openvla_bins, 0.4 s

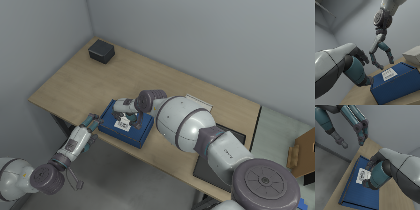R -146 67 941, -8 54 84, -87 -45 21, 41, tips 21 28 154, 30 88 155, 6 90 155. L -253 101 860, 26 -23 94, -31 90 31, 56, tips 21 -20 153, 30 -96 155, 6 -96 154. Base. Camera 987, 8 -54 -84

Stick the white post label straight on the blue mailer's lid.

187 149 92 128 128 128 127 128 124 128 128 132 128 128 132 128 128 128 128 128 128 128 130 128 128 128 128 128 128 128 128 128 128 128 128
